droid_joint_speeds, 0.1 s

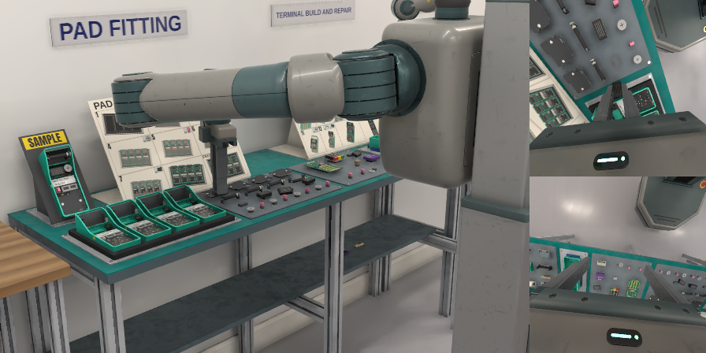R joints -21 119 18 126 -70 70 -137, 438 -414 214, 0 0 -100, 0 100 0, 128. L joints 83 31 -91 102 -97 87 -38, 593 127 57, 0 0 -100, -95 33 1, 19. Torso joints 623. Base. Camera -617 1140 572, 69 -66 -30, -70 -72 -1

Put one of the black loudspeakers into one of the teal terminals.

[0.00, 0.00, 0.00, 0.00, 0.00, 0.00, 0.00, 0.00, -0.02, 0.26, 0.07, -0.15, 0.00, -0.06, 0.10, 0.88, 0.000, 0.000, 0.000, 0.00]
